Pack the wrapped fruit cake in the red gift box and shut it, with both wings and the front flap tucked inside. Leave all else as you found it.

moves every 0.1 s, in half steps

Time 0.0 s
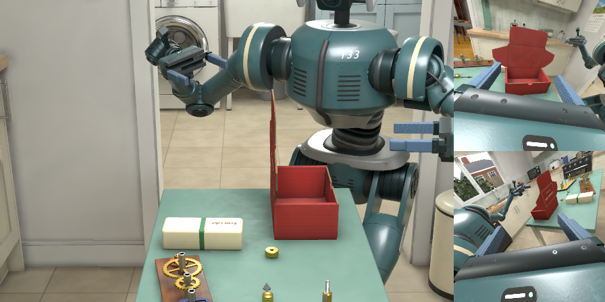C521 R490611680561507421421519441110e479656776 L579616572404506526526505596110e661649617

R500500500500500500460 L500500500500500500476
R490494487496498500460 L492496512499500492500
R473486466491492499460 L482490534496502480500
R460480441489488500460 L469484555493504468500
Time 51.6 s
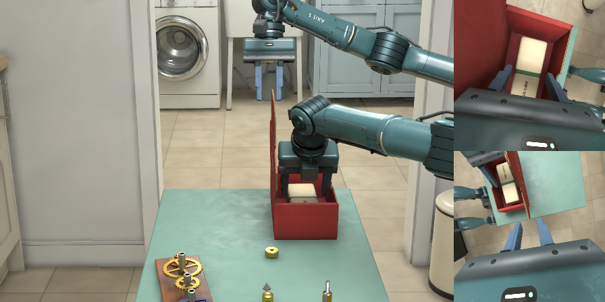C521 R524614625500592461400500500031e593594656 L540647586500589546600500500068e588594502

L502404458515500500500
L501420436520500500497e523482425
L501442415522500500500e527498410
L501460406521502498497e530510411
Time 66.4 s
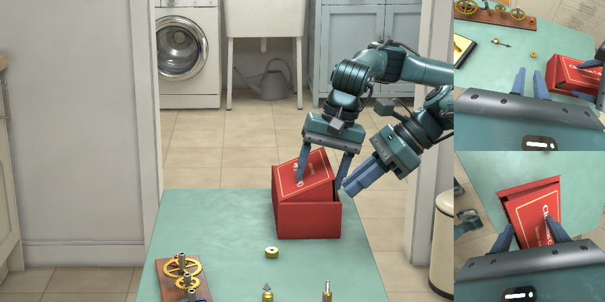C521 R547643578477597499403477496070e589597648 L554629542426567498497500600017e611570473

R515514500500500470508
R518518501500500480500
R515520500501500491506
R513522501499500498500
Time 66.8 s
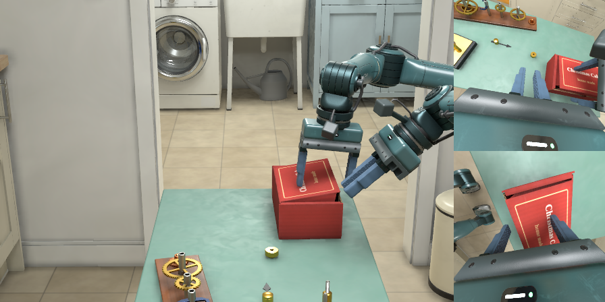C521 R550645578490599499401490496085e589599646 L554629542426567498497500600017e611570473

R509522501500500500500
R506520499
R504516500
R502514499
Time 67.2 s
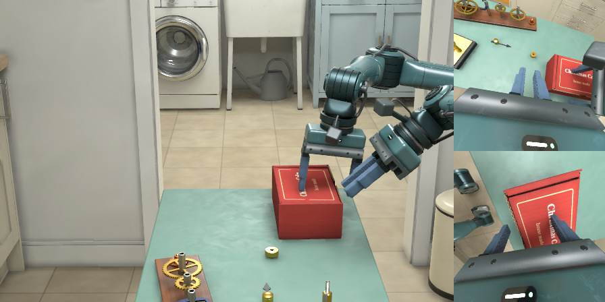C521 R551648578488599499401488496085e589600647 L554629542426567498497500600017e611570473

hold
hold
R506494499500500496505 L498500501500500500540
R512472502 L498500501500500500540
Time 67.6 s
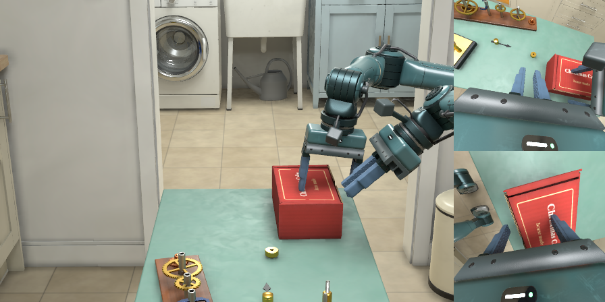C521 R552648578488599499401488496088e589600647 L553629542426567498497500600020e611570473

R520436511 L500500500500500500540
R532412523 L502498499500500500540
R544416542 L500500500500500500540
R553434558 L500500500500500500540
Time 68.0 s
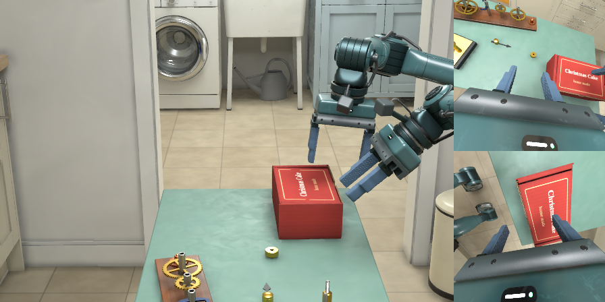C521 R558632583489599499401489496090e592593652 L553629542426567498497500600056e611570473

R550452561e536468563 L501500502500500500534
R542464552e538460553
R523482529e524474531 L500500500
hold
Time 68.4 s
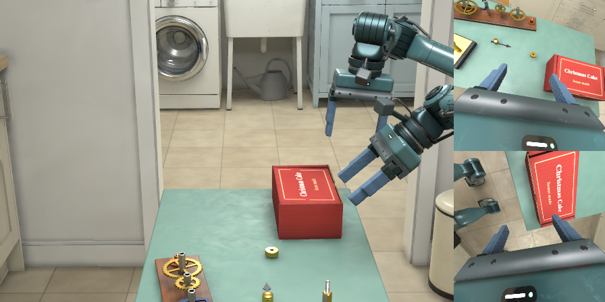C521 R566624594489599499401489496090e598587663 L554629543426567498497500600090e611570473

R500502500
hold
hold
hold
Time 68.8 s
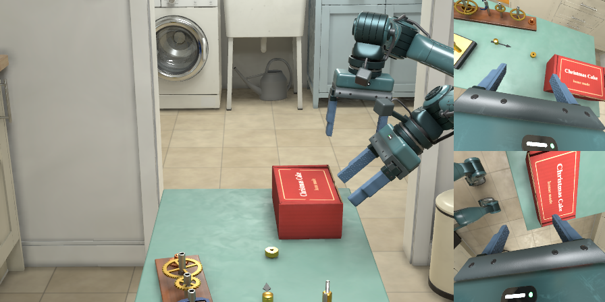C521 R566625594490599500401490496090e598587663 L554629543426567498497500600090e611570473

hold
hold
hold
hold
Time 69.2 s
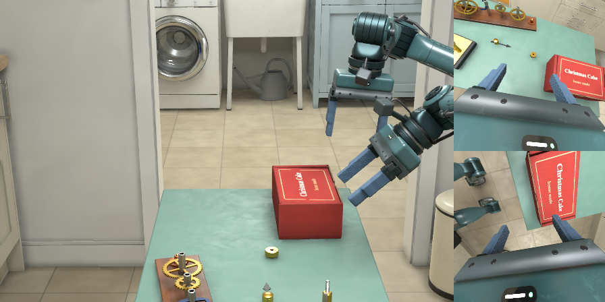C521 R566625594490599500401490496090e598587663 L553629543426567498497500600090e611570473

hold
hold
hold
hold
